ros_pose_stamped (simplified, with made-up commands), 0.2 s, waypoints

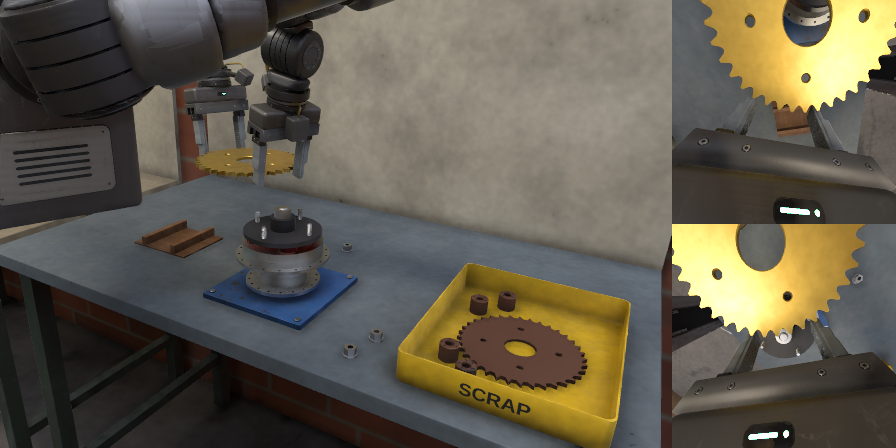R 414 -13 209, -1 19 -98, 100 5 0, 71. L 404 180 210, 0 -18 -98, -100 -5 0, 69. Base. Camera -54 -786 471, 57 74 -36, 80 -60 3
right_pose: {position: {x: 0.4139, y: -0.0132, z: 0.2092}, orientation: {x: -0.685, y: -0.723, z: -0.065, w: 0.068}}
right_gripper: {position: 0.0708}
left_pose: {position: {x: 0.4036, y: 0.1799, z: 0.2102}, orientation: {x: 0.723, y: -0.685, z: 0.062, w: 0.062}}
left_gripper: {position: 0.0695}
base: {forward: 0.0000, left: 0.0000, turn_left: 0.000}

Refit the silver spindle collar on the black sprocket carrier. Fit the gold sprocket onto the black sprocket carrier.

right_pose: {position: {x: 0.4166, y: -0.0579, z: 0.2110}, orientation: {x: -0.672, y: -0.734, z: -0.068, w: 0.077}}
right_gripper: {position: 0.0702}
left_pose: {position: {x: 0.4010, y: 0.1184, z: 0.2120}, orientation: {x: 0.733, y: -0.672, z: 0.078, w: 0.068}}
left_gripper: {position: 0.0689}
base: {forward: -0.0001, left: 0.0000, turn_left: 0.000}
